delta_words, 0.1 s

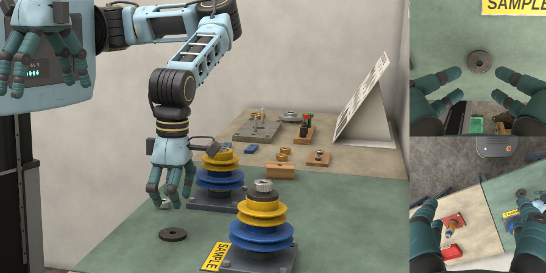R -243 130 883, 0 100 0, 57 0 82, 112, tips 19 -66 131, 19 66 131, -19 66 131, -19 -66 131. L -55 376 1032, 0 100 2, -26 2 -97, 41, tips 19 29 114, 19 -28 115, -19 -28 115, -19 28 115. Base. Camera 1302, 0 23 97, 100 -1 0

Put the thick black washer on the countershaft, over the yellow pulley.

R away 1 tipaway 0 L left 1 down 27 near 3 tipnear 1 open 4t500502500i500497501m500498501r500503500 B500500500
